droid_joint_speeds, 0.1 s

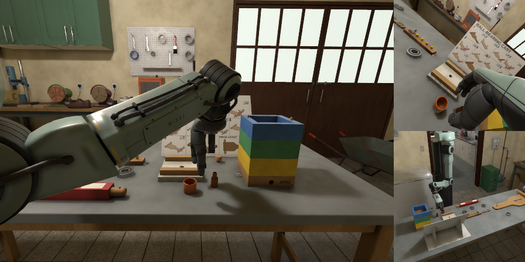R joints 58 -5 116 30 -90 -52, 379 -263 94, -1 1 -100, 100 0 -1, 54, tips 19 20 149, 31 93 150, 8 93 150, -13 48 79. Torso joints 772. Camera -97 -208 325, 96 -9 -26, -9 -100 1

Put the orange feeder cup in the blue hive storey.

[0.00, -0.03, -0.12, 0.00, 0.13, -0.07, 0.53, 0.000, 0.000, 0.000, 0.000, 0.000, 0.000, 0.000, 0.000, 0.000, 0.000, 0.000, 0.000, 0.000]
